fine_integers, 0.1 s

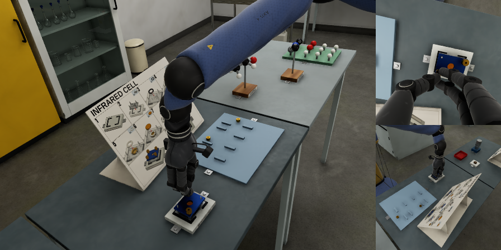R 845 228 60, 0 1 -100, -4 100 1, 0, tips 0 -6 175, 15 10 178, -15 3 177. Camera 491 718 684, 46 -69 -57, -86 -49 -10
84539,22811,6023,669,-31394,-136,0,0,-618,17515,1517,1026,17833,-1517,297,17655

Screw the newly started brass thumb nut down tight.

84513,22565,5113,-4118,-31157,-18,0,0,1285,16419,1517,-973,16936,-1517,-1084,16973
